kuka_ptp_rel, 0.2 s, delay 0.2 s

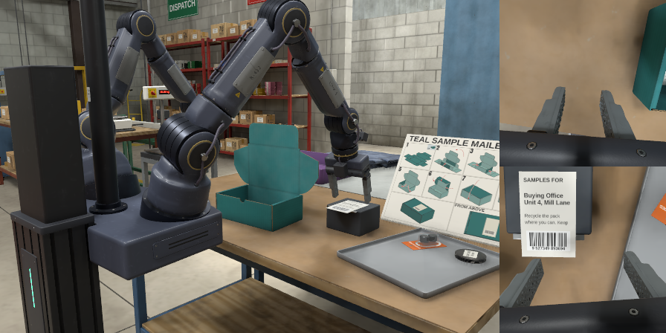R joints 10 32 -13 101 -14 27 -12, 508 -357 130, 28 0 -96, 1 -100 0, 89. L joints -29 34 -33 111 -4 34 3, 450 203 147, 10 0 -99, 1 -100 0, 38. Torso joints 564. Base. Camera -543 -927 443, 73 66 -19, 67 -74 -2

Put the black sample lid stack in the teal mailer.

R: PTP_REL {A1 8.28, A2 1.34, A3 3.79, A4 -5.68, A5 2.78, A6 2.06, A7 -8.15}
